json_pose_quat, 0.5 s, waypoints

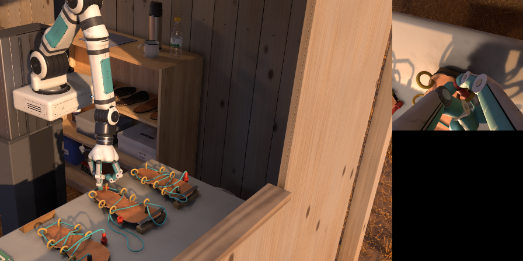R 425 -131 44, 16 -33 -93, 79 61 -8, 37, tips 0 26 106, 9 -2 147, 16 22 108, -16 22 108, -10 -2 148. Base. Camera 1419 -1240 975, -44 79 -43, 85 51 7
{"arm": {"position": [0.425, -0.131, 0.044], "rotation": [0.146, 0.425, 0.886, -0.114], "gripper": 0.037, "thumb": [0.000, 0.026, 0.106], "index": [0.009, -0.002, 0.147], "middle": [0.016, 0.022, 0.108], "ring": [-0.016, 0.022, 0.108], "little": [-0.010, -0.002, 0.148]}, "base": [0.000, 0.000, 0.000]}

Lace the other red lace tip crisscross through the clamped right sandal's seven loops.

{"arm": {"position": [0.424, -0.137, 0.048], "rotation": [0.077, 0.354, 0.924, -0.120], "thumb": [0.000, 0.025, 0.107], "index": [0.003, -0.001, 0.144], "middle": [0.016, 0.021, 0.108], "ring": [-0.016, 0.021, 0.108], "little": [-0.002, -0.001, 0.144]}}
